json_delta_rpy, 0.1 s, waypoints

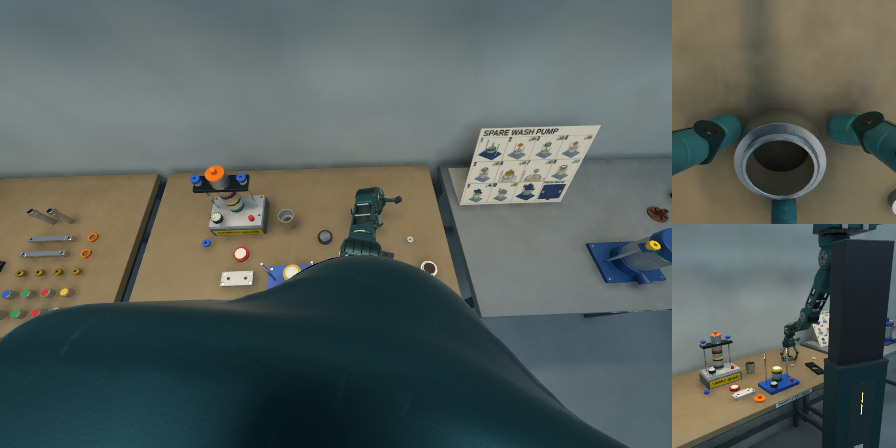R 576 30 19, 0 0 -100, -98 19 0, 66, tips 0 -41 152, 35 20 153, -36 21 152. Base. Camera 90 18 892, 43 13 -89, 29 -96 0

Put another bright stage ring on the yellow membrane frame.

{"arm": {"position": {"x": 0.0, "y": 0.0, "z": 0.6}, "rotation": {"roll": 0.2, "pitch": 0.1, "yaw": 0.1}, "grip": 0.39, "thumb": {"thumb_x": 0.0, "thumb_y": 5.0, "thumb_z": 0.0}, "index": {"index_x": -5.0, "index_y": -3.0, "index_z": 0.0}, "middle": {"middle_x": 4.0, "middle_y": -2.0, "middle_z": 0.0}}, "base": {"forward": -0.6, "left": 0.0, "turn_left": 0.0}}
